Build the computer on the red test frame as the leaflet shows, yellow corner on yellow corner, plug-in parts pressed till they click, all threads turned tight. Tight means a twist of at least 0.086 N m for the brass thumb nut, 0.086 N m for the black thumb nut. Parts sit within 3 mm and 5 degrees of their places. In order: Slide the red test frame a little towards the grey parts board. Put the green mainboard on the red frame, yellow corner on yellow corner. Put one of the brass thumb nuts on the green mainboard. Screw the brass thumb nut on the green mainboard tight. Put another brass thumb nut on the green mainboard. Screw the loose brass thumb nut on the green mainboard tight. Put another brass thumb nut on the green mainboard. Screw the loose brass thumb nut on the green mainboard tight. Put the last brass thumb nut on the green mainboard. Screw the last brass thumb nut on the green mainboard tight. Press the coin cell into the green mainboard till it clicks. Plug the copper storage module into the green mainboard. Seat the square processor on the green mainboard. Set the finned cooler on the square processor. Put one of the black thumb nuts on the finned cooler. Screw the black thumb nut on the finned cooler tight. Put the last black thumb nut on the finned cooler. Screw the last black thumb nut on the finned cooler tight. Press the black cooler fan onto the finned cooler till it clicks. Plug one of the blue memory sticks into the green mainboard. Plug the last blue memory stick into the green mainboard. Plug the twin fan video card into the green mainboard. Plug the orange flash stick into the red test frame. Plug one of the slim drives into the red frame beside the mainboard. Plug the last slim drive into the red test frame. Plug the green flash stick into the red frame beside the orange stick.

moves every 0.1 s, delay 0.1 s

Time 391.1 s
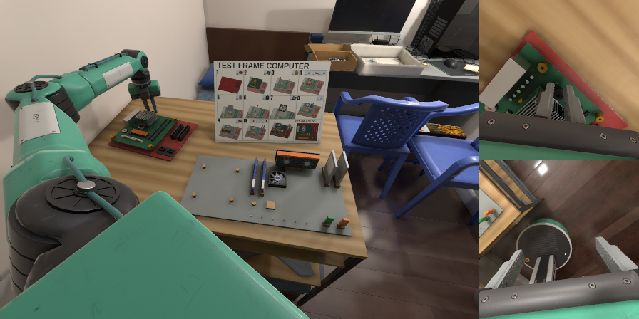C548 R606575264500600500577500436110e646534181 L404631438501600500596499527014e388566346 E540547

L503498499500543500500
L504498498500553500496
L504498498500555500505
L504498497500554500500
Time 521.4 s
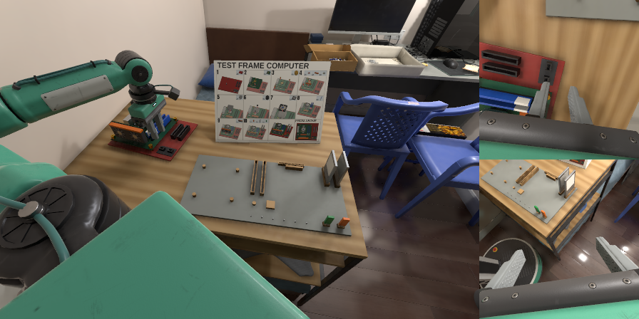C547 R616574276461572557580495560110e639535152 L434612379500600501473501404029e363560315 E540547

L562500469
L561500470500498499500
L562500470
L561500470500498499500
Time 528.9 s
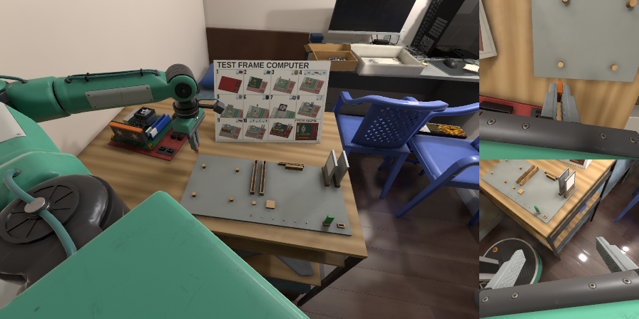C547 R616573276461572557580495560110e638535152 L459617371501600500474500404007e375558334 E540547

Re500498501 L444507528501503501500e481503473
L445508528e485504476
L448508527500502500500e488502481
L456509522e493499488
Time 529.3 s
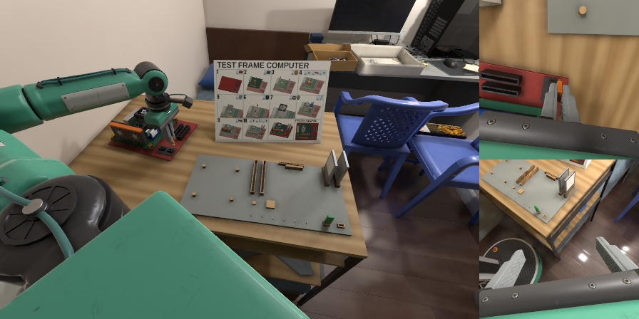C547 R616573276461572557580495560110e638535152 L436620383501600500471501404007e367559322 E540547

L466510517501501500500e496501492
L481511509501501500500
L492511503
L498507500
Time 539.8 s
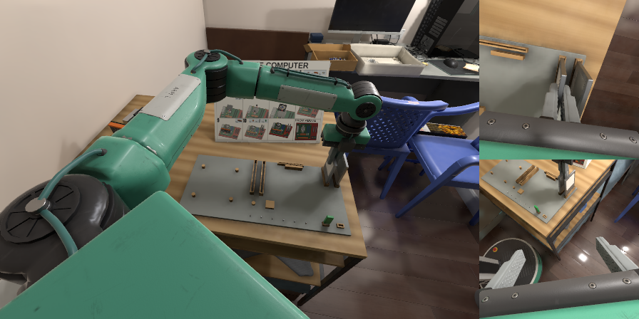C547 R616574276461572557580495560110e638536152 L570622357500600500599500486006e477557367 E540547

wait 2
L498491499
L497483500
L489481501
L477485503
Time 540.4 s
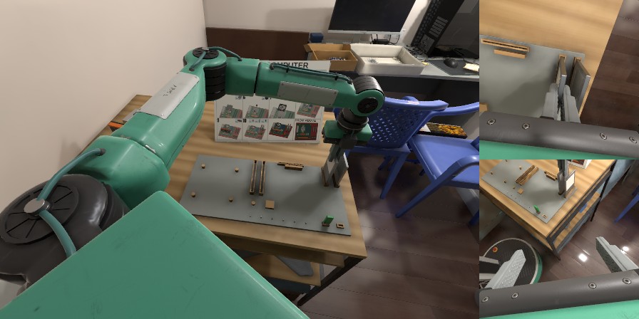C548 R616574276461572557580495560110e638536152 L569618357500600500599500486006e477556367 E540547

L461489506500501500500
L448490509500502500500e452494507
L439491512500502500500e443494505
L436492513500502500500e436497502
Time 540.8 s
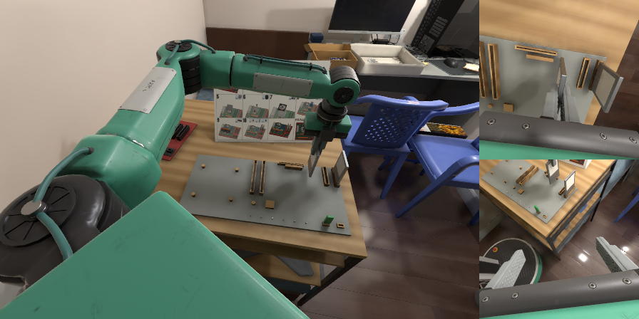C548 R616573276461572557580495560110e638535152 L552613360500600501599500484006e462553370 E540547

L435494515499502500500e436501498
L435494517499502500500e436499493
L435496518500502501500
L435496519500502501500
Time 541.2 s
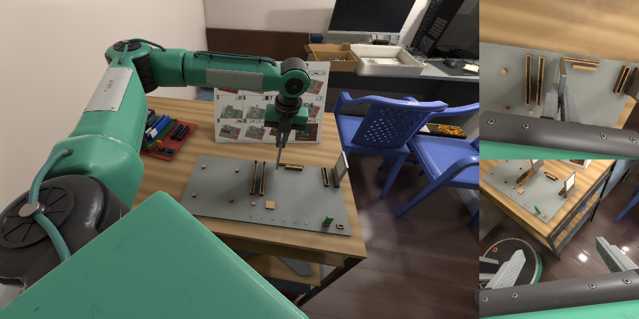C547 R616573276461572557580495560110e638535152 L526611366501600500598499481006e435552369 E540547

L436494522500502501500
L437496523500502500500
L438497524500502500500e449502476
L438497526500502501500e452500474
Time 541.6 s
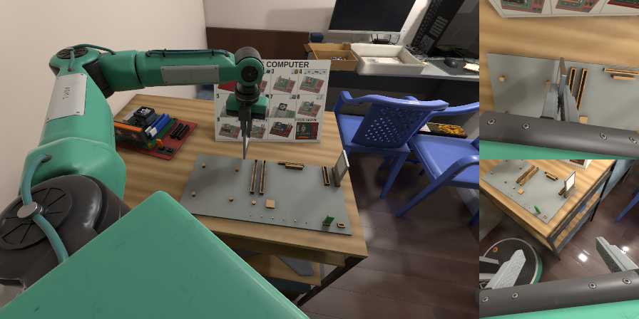C548 R616573276461572557580495560110e638535152 L500609376501600500598499478006e410554361 E540547

L440497527500502501500
L440497529500502500500
L441497530500502500500
L442498532501502501500
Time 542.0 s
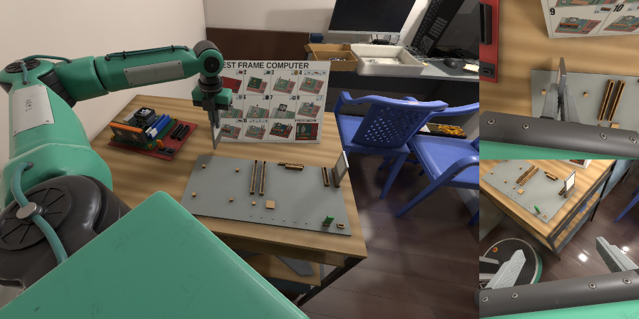C548 R616573276461572557580495560110e638536152 L472609389501600500597499475006e388556347 E540547

L443499533501503501500
L444500534
L445500535500502500500
L448501535500502500500
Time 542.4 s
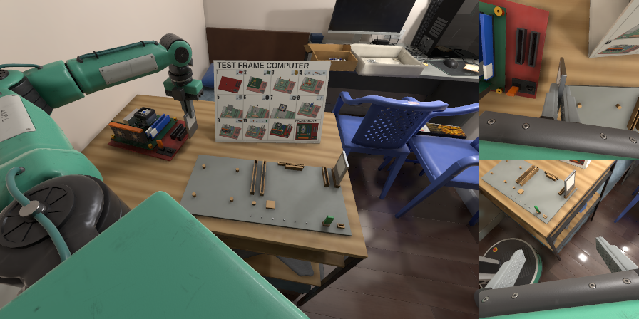C547 R616573276461572557580495560110e639536152 L451609402501600500596499472006e381557340 E540547

L456503531
L467505524501501501500
L481508514
L492510505
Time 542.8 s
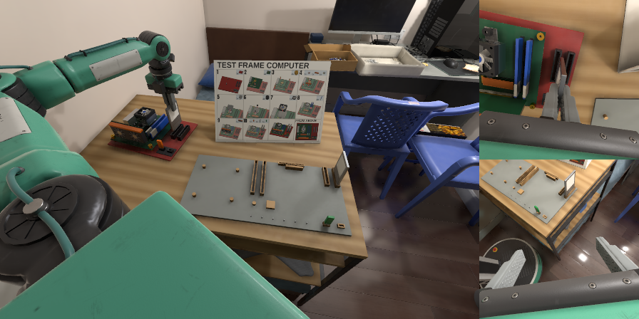C548 R616573276461573557580495560110e639536152 L434611414501600500595499470006e379558338 E540547

L499507501
hold
hold
hold
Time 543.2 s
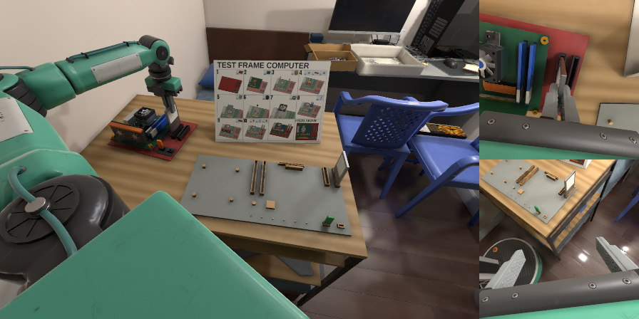C548 R616573276461573557580495560110e639536152 L433614415501600500595500470006e379558338 E540547

hold
hold
L501498497
hold
L501498498
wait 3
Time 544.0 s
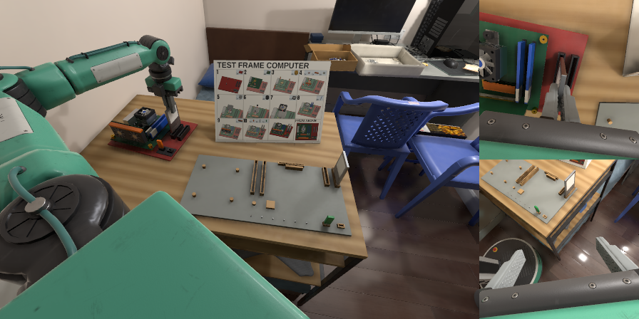C548 R616573276461573557580495560110e639536152 L434614414501600500595500470006e379558338 E540547

L500500499500501500500
L499502500
L499504500501501500500
L500504499
L500504498
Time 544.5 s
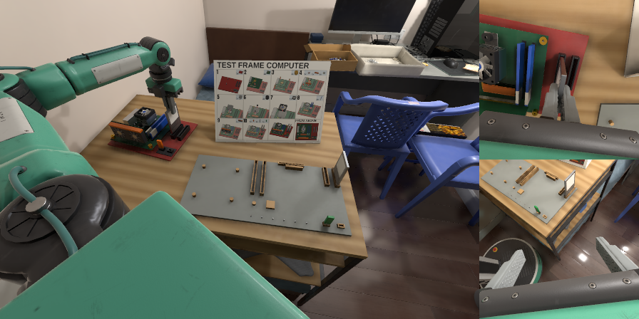C548 R616573276461573557580495560110e639536152 L433615415501600501595500469006e379558338 E540547

L500504499
L500504499
L500504499
L500504499
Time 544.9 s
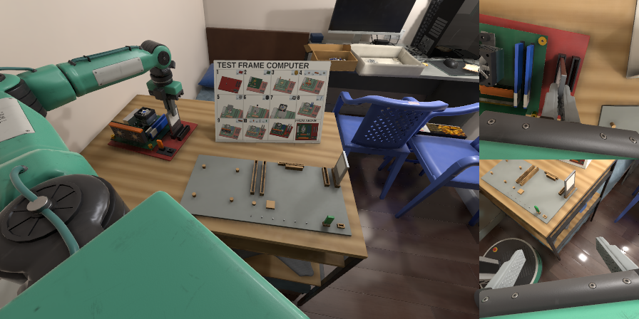C548 R616573276461572557580495560110e639536152 L433617415500600501595500469006e379558338 E540547

L500504499
L500504499
L500504499
L500504499
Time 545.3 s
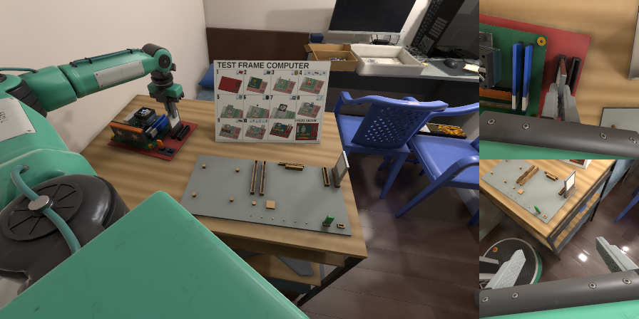C547 R616573276461572557580495560110e639536152 L433620415501600501595500469006e379558338 E540547

L500504499
L500502499
hold
hold
L500503499
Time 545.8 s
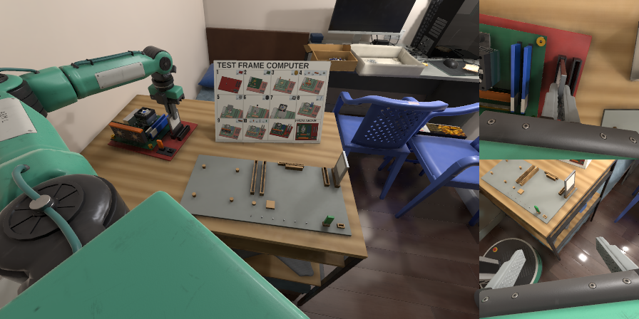C547 R616574276461572557580495560110e639536152 L433621415500600501595500469006e379558338 E540547

L500505499
L500507499
L499509499
L499510500
hold
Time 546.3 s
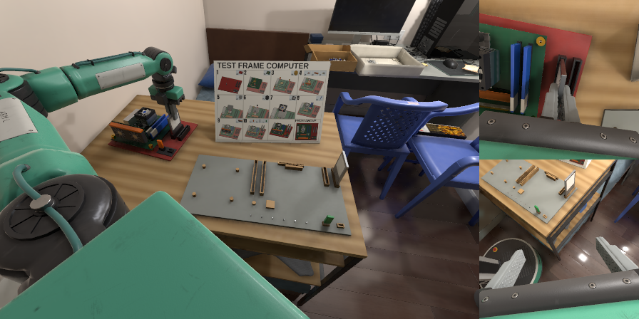C547 R616574276461572557580495560110e639536153 L433621415500600501595500469006e379558339 E540547

L499507499
L499503499
L499500499
L500497499
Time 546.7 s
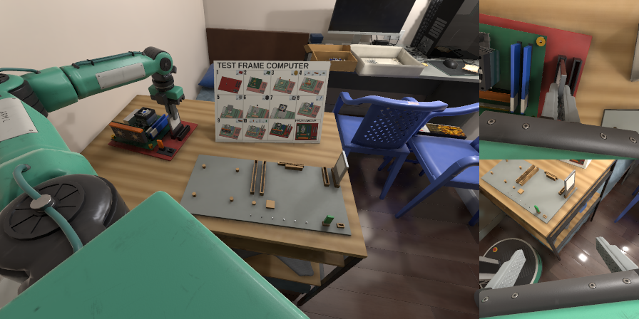C547 R616574276461572557580495560110e639536152 L433621415501600501595500469006e379558339 E540547

hold
L500496499
hold
hold
L500498499500500500510
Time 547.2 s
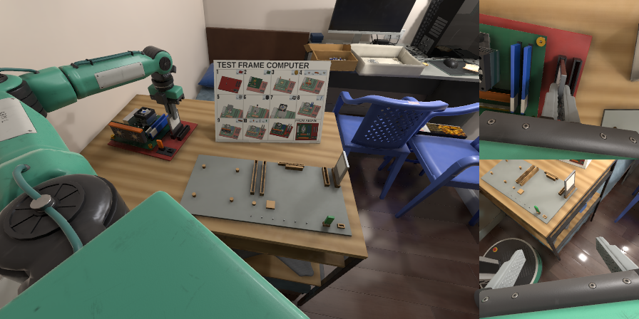C548 R616573276461573557580495560110e639535152 L433621414501600501595500469006e379558338 E540547

L500499499500500500509
hold
hold
hold
hold
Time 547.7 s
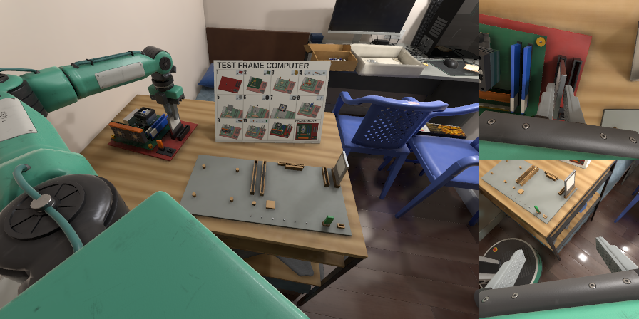C548 R616573276461572557580495560110e639536152 L433621415501600501595500469015e379558338 E540547

hold
L500489498500500500503
L501480498
L505478497
L511482495
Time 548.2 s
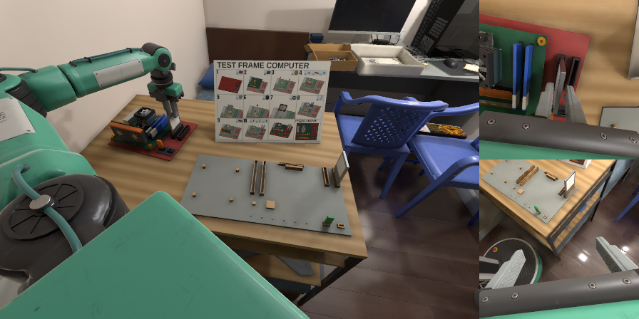C548 R616573276461573557580495560110e639536152 L434618414501600501595500469018e379558338 E540547

L525486489500499500500
L540489483
L552490478500498500500
Re500499501 L558492476500498500500e521495520
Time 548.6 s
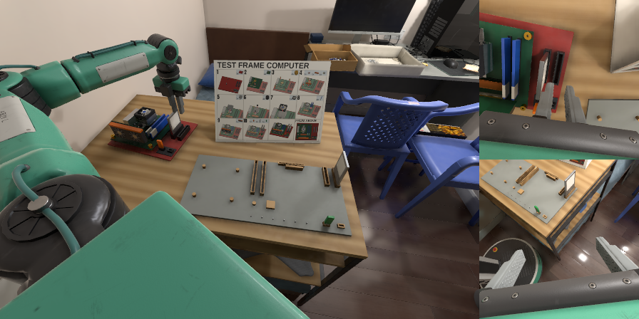C548 R616573276461573557580495560110e639536152 L444612411501600501595500470018e381558340 E540547

L562493475500498500500
L563492475500498500500
L562495473499498500500
L561494474500498500500
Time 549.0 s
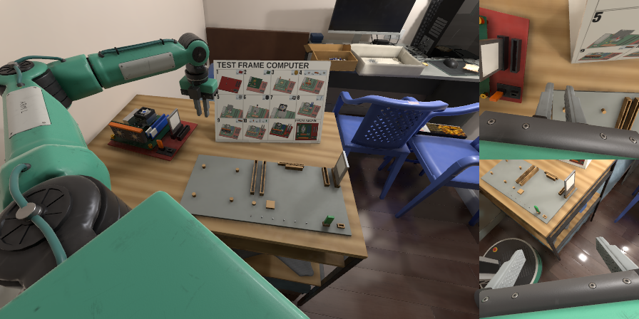C547 R616573276461572557580495560110e638535152 L469609401500600501596500472018e391556349 E540547

L561495474500498500500e540495525
L561496475500498499500e543494524
L562496475500498499500e547494523
L562496474500498499500e550493521
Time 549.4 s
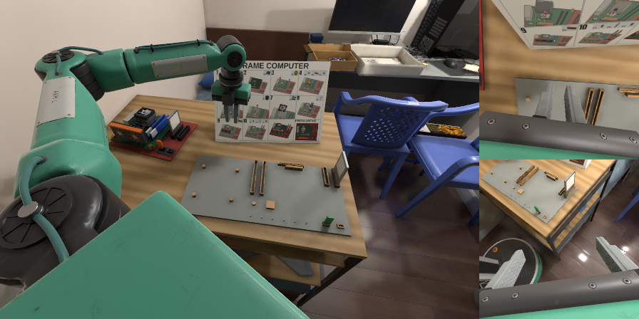C548 R616574276461572557580495560110e638535152 L494607390500600501597500475018e406554359 E540547

L561496474500498500500
L561496475500497500500
L561497475
L562497475500498499500e561497510
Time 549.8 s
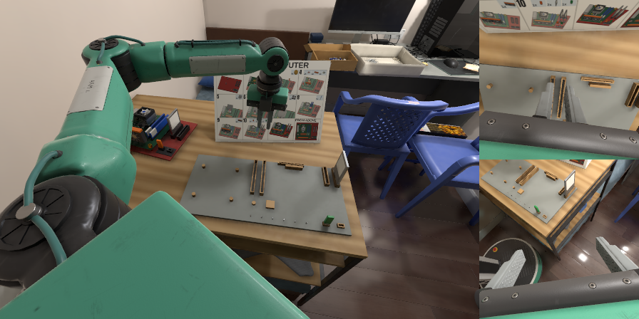C548 R616573276461572557580495560110e638535152 L520606380499600501598501479018e428551367 E540547

L561498475500498499500e561496506
L561499474500498499500e562496502
L561499474500498499500e563498498
L561499475500498499500e563499494
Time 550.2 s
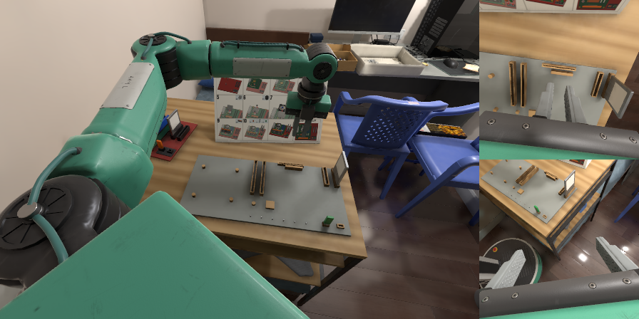C548 R616574276461572557580495560110e638535152 L546605370499600500598501482018e453550370 E540547

L558501476500498499500e560502491
L552503479500498500500e554503488
L539504484e541504489
L526505489501499499500e530503491
